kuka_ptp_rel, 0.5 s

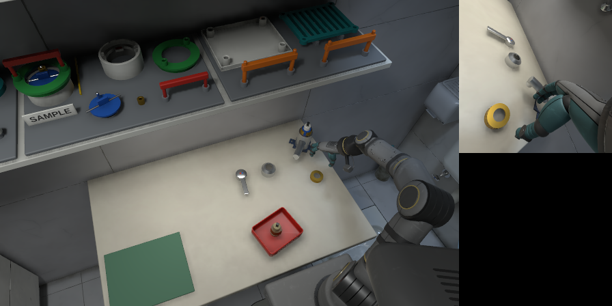R joints 68 34 41 100 21 37 -84, 498 -178 82, 6 -4 -100, 85 53 3, 62, tips 13 2 105, 18 76 105, 4 76 105. Torso joints 507. Base. Camera -10 374 1053, 54 -21 -81, -34 -94 1

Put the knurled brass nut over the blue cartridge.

PTP_REL {A1 0.46, A2 -0.25, A3 -0.33, A4 1.04, A5 0.44, A6 -0.20, A7 0.68}
